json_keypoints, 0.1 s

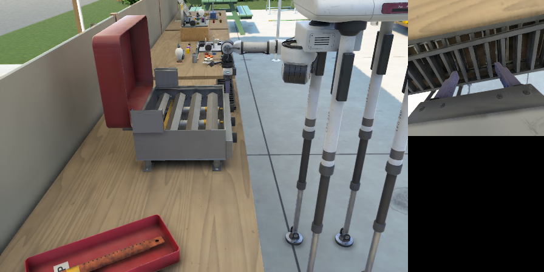R 507 -415 43, 0 0 -100, 0 -100 0, 83. Base. Camera 553 1380 674, 4 -89 -45, -100 -3 -3
{"arm": {"points": [506.9, -414.6, 163.3, 507.0, -363.8, 43.1, 507.4, -466.5, 43.6]}, "base": [0.0, 0.0, 0.000]}

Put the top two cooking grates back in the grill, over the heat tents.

{"arm": {"points": [506.9, -414.7, 152.3, 507.0, -363.9, 32.0, 507.5, -466.7, 32.6]}}
